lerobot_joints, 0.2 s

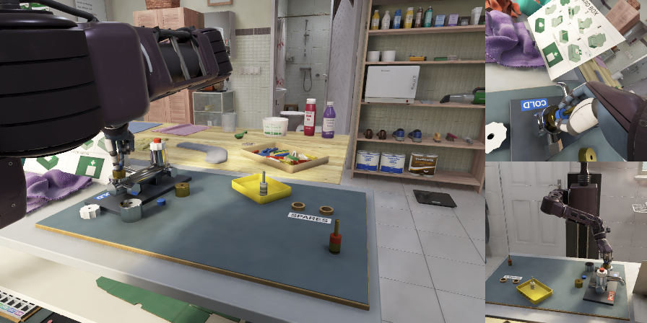R joints 96 7 -108 93 59 -55 71, 513 132 915, 0 0 -100, 86 50 0, 16, tips 13 25 104, 20 53 106, 5 54 105, -8 34 51, -18 33 46. Torso joints 635. Base. Camera -114 -383 1155, 92 26 -30, 27 -96 -1
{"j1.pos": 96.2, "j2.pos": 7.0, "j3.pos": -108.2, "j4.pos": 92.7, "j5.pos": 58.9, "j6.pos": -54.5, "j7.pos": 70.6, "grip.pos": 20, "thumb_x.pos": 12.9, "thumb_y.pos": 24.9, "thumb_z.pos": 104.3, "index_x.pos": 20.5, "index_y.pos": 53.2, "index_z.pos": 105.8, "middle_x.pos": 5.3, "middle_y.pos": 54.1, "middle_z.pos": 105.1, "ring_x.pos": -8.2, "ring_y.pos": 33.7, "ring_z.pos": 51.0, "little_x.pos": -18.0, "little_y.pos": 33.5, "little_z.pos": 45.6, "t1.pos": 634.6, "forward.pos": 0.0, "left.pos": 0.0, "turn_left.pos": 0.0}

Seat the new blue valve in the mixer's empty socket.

{"j1.pos": 96.5, "j2.pos": 7.0, "j3.pos": -108.0, "j4.pos": 92.8, "j5.pos": 59.2, "j6.pos": -54.6, "j7.pos": 70.6, "grip.pos": 1, "thumb_x.pos": 12.9, "thumb_y.pos": 28.4, "thumb_z.pos": 103.3, "index_x.pos": 20.0, "index_y.pos": 50.0, "index_z.pos": 104.8, "middle_x.pos": 5.2, "middle_y.pos": 51.5, "middle_z.pos": 103.9, "ring_x.pos": -8.3, "ring_y.pos": 34.5, "ring_z.pos": 50.9, "little_x.pos": -17.8, "little_y.pos": 34.2, "little_z.pos": 45.5, "t1.pos": 634.7, "forward.pos": -0.2, "left.pos": 0.0, "turn_left.pos": 0.0}
